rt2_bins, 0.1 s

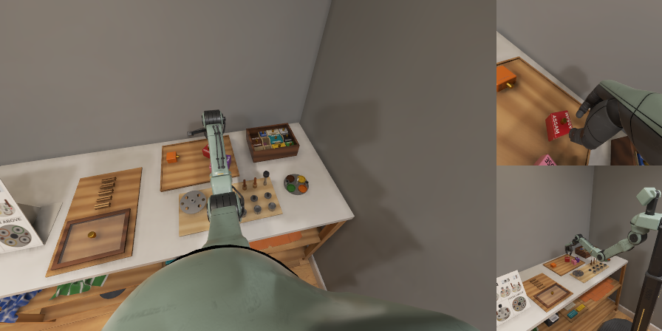R 820 -78 98, 0 0 -100, 100 -7 0, 14, tips 19 33 148, 20 79 150, 8 52 89, -13 48 79. Base. Head -19 52. Camera 101 -25 786, 59 -20 -78, -33 -95 0

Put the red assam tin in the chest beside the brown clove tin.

0 128 132 124 128 128 128 240 128 128 128 128 128 128 128 128 128 128 128 128 128 128 128 128 128
